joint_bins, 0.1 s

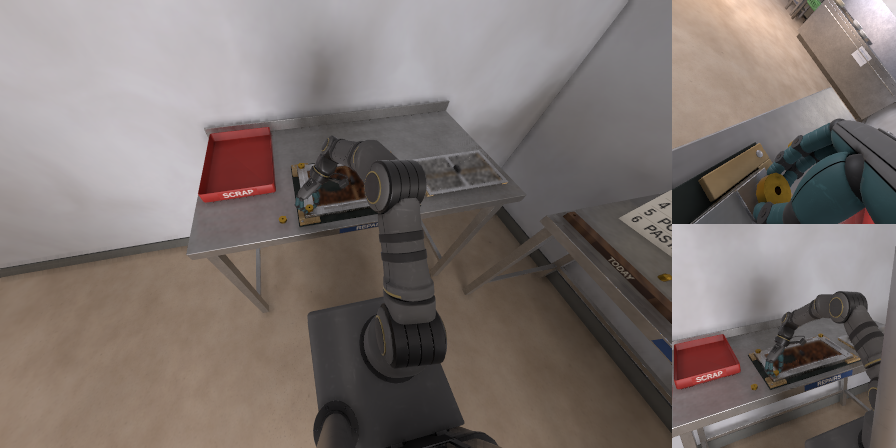R joints 6 46 16 75 27 70 -112, 511 135 38, 0 0 -100, -28 96 0, 21, tips 13 21 104, 20 55 105, 5 55 105. Torso joints 523. Base. Head -12 54. Camera 11 144 630, 57 -12 -81, -20 -98 0

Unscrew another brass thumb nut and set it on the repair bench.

128 128 128 127 128 129 128 20 128 130 127 128 128 128 128 127 127 128 128 128 128 128 128
